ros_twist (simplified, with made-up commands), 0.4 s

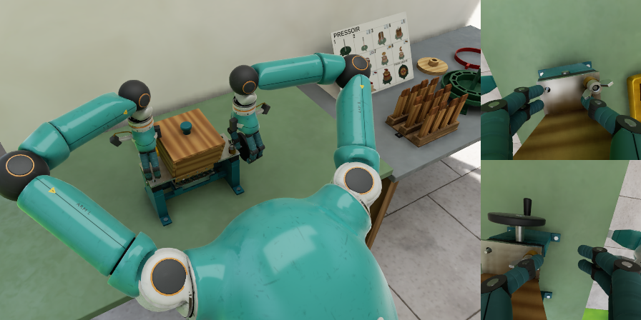R 406 -123 179, 0 -1 -100, -98 -18 1, 48, tips 0 -33 145, 12 32 147, -12 32 147. L 478 128 178, 0 0 -100, 97 -23 0, 52, tips 0 37 146, 12 -32 146, -12 -32 146. Base. Camera -283 274 921, 62 -35 -70, -49 -87 -1

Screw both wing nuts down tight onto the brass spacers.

right_twist: {linear: {x: 0.000, y: 0.000, z: 0.000}, angular: {x: 0.00, y: 0.00, z: 0.00}}
right_gripper: {position: 0.033}
right_thumb: {thumb_x: 0.000, thumb_y: 0.000, thumb_z: 0.000}
right_index: {index_x: 0.000, index_y: 0.000, index_z: 0.000}
right_middle: {middle_x: 0.000, middle_y: 0.000, middle_z: 0.000}
left_twist: {linear: {x: -0.004, y: 0.013, z: -0.002}, angular: {x: 0.00, y: 0.00, z: 0.00}}
left_gripper: {position: 0.036}
left_thumb: {thumb_x: 0.000, thumb_y: -0.006, thumb_z: -0.002}
left_index: {index_x: 0.000, index_y: 0.000, index_z: 0.000}
left_middle: {middle_x: 0.000, middle_y: 0.000, middle_z: 0.000}
cmd_vel: {linear: {x: 0.000, y: 0.000}, angular: {z: 0.000}}
